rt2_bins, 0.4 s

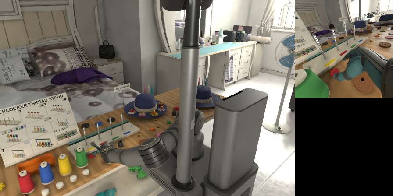R 456 266 53, 74 36 -57, 43 -90 0, 33, tips 13 8 105, 13 70 105, 5 37 62. Base. Camera -485 652 784, 72 -56 -40, -62 -78 -2

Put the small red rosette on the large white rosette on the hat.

0 135 131 119 121 141 133 151 128 128 128 128 128 128 128 128 128 128 128 128
